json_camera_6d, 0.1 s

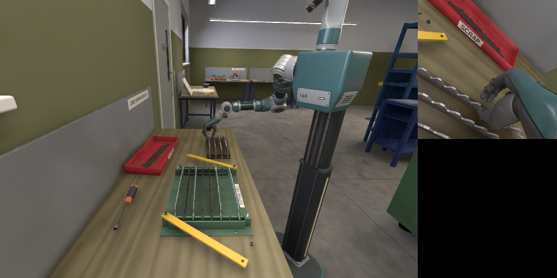R 5 -17 1288, -2 93 38, -100 -1 -4, 15, tips 15 32 124, 24 61 126, 7 62 125, -10 40 66, -22 39 59. Base. Camera 553, 2 -93 -38
{"arm": {"position": [0.005, -0.017, 1.288], "rotation": [0.034, 0.376, -0.926, -0.999, -0.009, -0.041], "gripper": 0.015, "thumb": [0.015, 0.032, 0.124], "index": [0.024, 0.061, 0.126], "middle": [0.007, 0.062, 0.125], "ring": [-0.010, 0.040, 0.066], "little": [-0.022, 0.039, 0.059]}, "base": [0.000, 0.000, 0.000]}

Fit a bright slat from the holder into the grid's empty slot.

{"arm": {"position": [0.005, -0.013, 1.289], "rotation": [0.038, 0.376, -0.926, -0.999, -0.008, -0.045], "gripper": 0.015, "thumb": [0.015, 0.032, 0.124], "index": [0.024, 0.061, 0.126], "middle": [0.007, 0.062, 0.125], "ring": [-0.010, 0.040, 0.066], "little": [-0.021, 0.039, 0.059]}, "base": [0.000, 0.000, 0.000]}
